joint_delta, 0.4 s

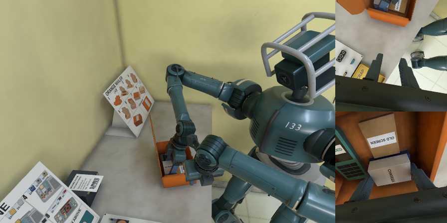R joints 114 50 -126 126 -107 70 -82, 421 -226 45, 29 -12 -95, 36 93 0, 73. L joints 105 21 -93 91 -62 78 -42, 435 -18 180, -12 -32 -94, -94 35 0, 35. Torso joints 323. Base. Camera 750 339 742, -42 -73 -53, -86 51 -2

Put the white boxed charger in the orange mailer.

R500500500500500500500511 B500500500
